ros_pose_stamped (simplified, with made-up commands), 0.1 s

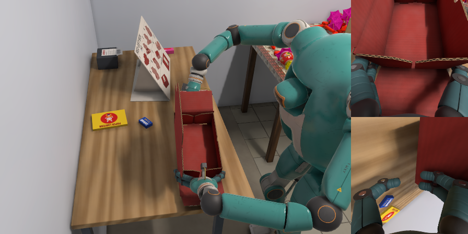R 502 -142 85, 35 55 -76, 2 80 59, 36, tips 0 -26 130, 12 28 132, -12 25 131. L 495 116 26, 1 -89 -45, -100 3 -6, 126, tips 0 92 135, 12 -79 142, -12 -74 146. Base. Camera 674 889 915, -10 -78 -62, -99 13 0
right_pose: {position: {x: 0.5023, y: -0.1424, z: 0.0852}, orientation: {x: 0.063, y: 0.935, z: 0.307, w: 0.168}}
right_gripper: {position: 0.0357}
right_thumb: {thumb_x: 0.0000, thumb_y: -0.0261, thumb_z: 0.1295}
right_index: {index_x: 0.0115, index_y: 0.0282, index_z: 0.1324}
right_middle: {middle_x: -0.0115, middle_y: 0.0252, middle_z: 0.1307}
left_pose: {position: {x: 0.4952, y: 0.1161, z: 0.0260}, orientation: {x: 0.582, y: -0.622, z: 0.384, w: 0.355}}
left_gripper: {position: 0.1261}
left_thumb: {thumb_x: 0.0000, thumb_y: 0.0925, thumb_z: 0.1346}
left_index: {index_x: 0.0115, index_y: -0.0791, index_z: 0.1422}
left_middle: {middle_x: -0.0115, middle_y: -0.0745, middle_z: 0.1461}
base: {forward: 0.0000, left: 0.0000, turn_left: 0.000}

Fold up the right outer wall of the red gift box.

right_pose: {position: {x: 0.4890, y: -0.1480, z: 0.0813}, orientation: {x: 0.153, y: 0.930, z: 0.315, w: 0.110}}
right_gripper: {position: 0.0378}
right_thumb: {thumb_x: 0.0000, thumb_y: -0.0260, thumb_z: 0.1295}
right_index: {index_x: 0.0115, index_y: 0.0325, index_z: 0.1331}
right_middle: {middle_x: -0.0115, middle_y: 0.0259, middle_z: 0.1307}
left_pose: {position: {x: 0.4953, y: 0.1142, z: 0.0253}, orientation: {x: 0.587, y: -0.618, z: 0.384, w: 0.354}}
left_thumb: {thumb_x: 0.0000, thumb_y: 0.0638, thumb_z: 0.1474}
left_index: {index_x: 0.0115, index_y: -0.0636, index_z: 0.1483}
left_middle: {middle_x: -0.0115, middle_y: -0.0504, middle_z: 0.1522}
base: {forward: 0.0001, left: -0.0001, turn_left: 0.000}
